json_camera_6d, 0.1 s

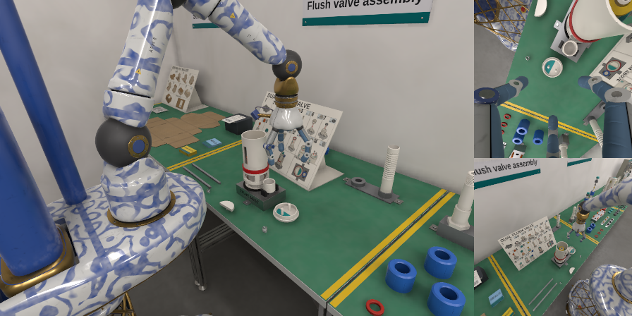R 141 -9 830, 6 89 45, 82 -30 48, 89, tips 0 -52 147, 46 26 146, -45 26 146. Base. Camera 593, -8 -89 -45
{"arm": {"position": [0.141, -0.009, 0.830], "rotation": [-0.568, -0.341, 0.749, 0.821, -0.304, 0.484], "gripper": 0.089, "thumb": [0.000, -0.052, 0.147], "index": [0.046, 0.026, 0.146], "middle": [-0.045, 0.026, 0.146]}, "base": [0.000, 0.000, 0.000]}

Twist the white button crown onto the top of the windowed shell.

{"arm": {"position": [0.146, 0.047, 0.855], "rotation": [-0.335, -0.399, 0.854, 0.940, -0.210, 0.271], "gripper": 0.089, "thumb": [0.000, -0.053, 0.147], "index": [0.046, 0.026, 0.146], "middle": [-0.045, 0.027, 0.146]}, "base": [0.000, 0.000, 0.000]}
